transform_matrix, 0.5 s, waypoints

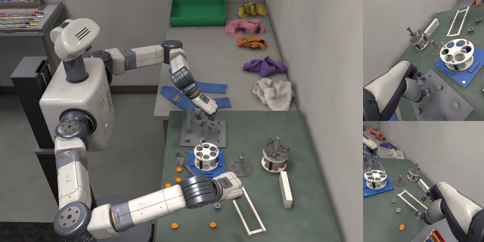R 559 -376 183, 0 30 -95, 82 55 18, 21, tips 15 22 125, 15 71 126, 7 44 74, -10 40 66, -22 39 59. L 510 44 87, 0 0 -100, -94 34 0, 11, tips 15 -28 124, 16 -64 126, 6 -44 66, -9 -41 59, -21 -40 54. Camera 495 -1081 1069, -6 76 -65, 100 4 -4
right matrix: -0.574 0.819 0.004 0.559 0.781 0.546 0.303 -0.376 0.246 0.177 -0.953 0.183; gripper: 0.021; thumb: 0.015 0.022 0.125; index: 0.015 0.071 0.126; middle: 0.007 0.044 0.074; ring: -0.010 0.040 0.066; little: -0.022 0.039 0.059
left matrix: -0.340 -0.940 -0.005 0.510 -0.940 0.340 0.000 0.044 0.002 0.004 -1.000 0.087; gripper: 0.011; thumb: 0.015 -0.028 0.124; index: 0.016 -0.064 0.126; middle: 0.006 -0.044 0.066; ring: -0.009 -0.041 0.059; little: -0.021 -0.040 0.054

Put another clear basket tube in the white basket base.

right gripper: 0.020; thumb: 0.015 0.022 0.124; little: -0.021 0.039 0.059
left matrix: -0.451 -0.892 0.004 0.511 -0.892 0.451 0.001 0.035 -0.003 -0.003 -1.000 0.146; gripper: 0.000; thumb: 0.015 -0.034 0.123; index: 0.016 -0.057 0.124; middle: 0.006 -0.045 0.066; ring: -0.011 -0.042 0.058; little: -0.021 -0.041 0.053
